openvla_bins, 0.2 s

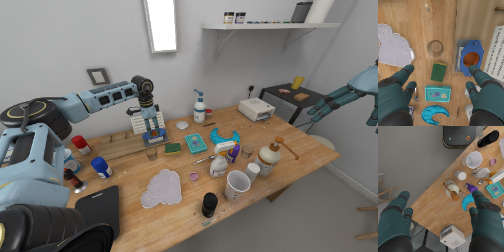R 418 -17 339, 0 78 63, -92 -25 30, 112, tips 18 -66 131, 19 66 131, -19 66 131, -19 -66 131. L -186 9 644, 0 77 63, -38 -58 72, 100, tips 18 59 131, 19 -58 131, -19 -58 131, -19 59 131. Base. Head 23 39. Camera 619, 0 -78 -63

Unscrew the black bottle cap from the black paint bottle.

129 128 128 128 128 128 255 128 128 128 128 128 128 128 128 128 128 128 128 129 128 128 128 129 129 229 128 128 128 128 128 128 128 128 128 128 128 128 103 106 128 128 128
